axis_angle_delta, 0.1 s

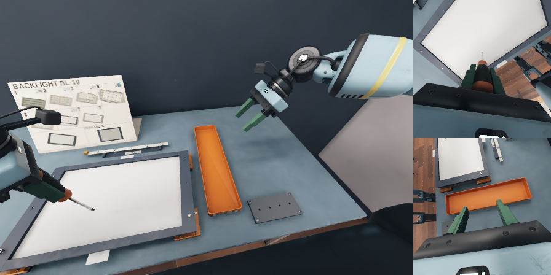R 516 -195 216, 1 64 -77, 100 0 1, 62. L 363 279 215, 1 0 -100, -78 -62 -1, 29. Base. Head -10 45. Camera 181 -14 494, 70 -13 -70, -18 -98 0

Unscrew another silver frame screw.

right position: 0.0 0.0 -0.1; rotation: 0.16 0.92 -0.36 0.1
left position: 0.1 -3.1 -0.1; rotation: 0.00 0.00 -1.00 26.0; gripper: 0.0
base: 0.0 0.0 0.0
